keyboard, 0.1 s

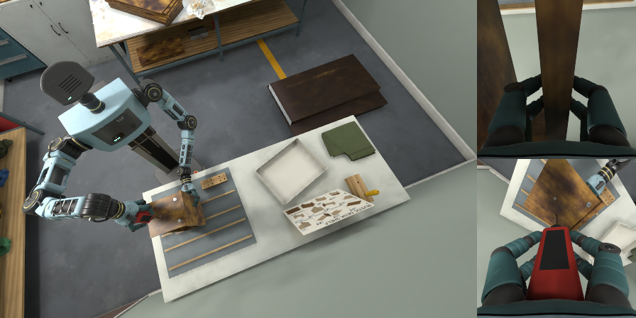R -417 802 42, 21 97 -10, 51 -3 86, 35, tips 19 -27 129, 19 24 129, -19 25 130, -19 -24 130. L -317 1142 121, 33 0 -94, 94 -5 33, 9, tips 19 12 130, 19 -13 131, -19 -13 131, -19 12 131. Base. Camera 1335, -4 94 34, 100 4 0

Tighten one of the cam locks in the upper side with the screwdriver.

R> d19 f2 s4 i1 j1 x15 L> x9
